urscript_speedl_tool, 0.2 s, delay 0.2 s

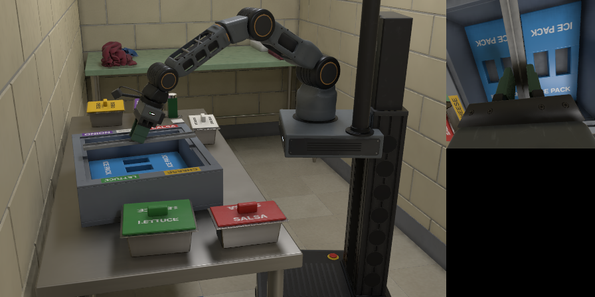R -252 473 1403, -42 90 -13, -31 0 95, 24. Base. Camera 639, 0 34 94, 100 1 0

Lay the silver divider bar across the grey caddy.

speedl(in_tool([-0.013, 0.001, 0.030, 0.00, -0.01, 0.00]), a=5)
rq_move(254)
set_base([0.000, 0.000, 0.00])
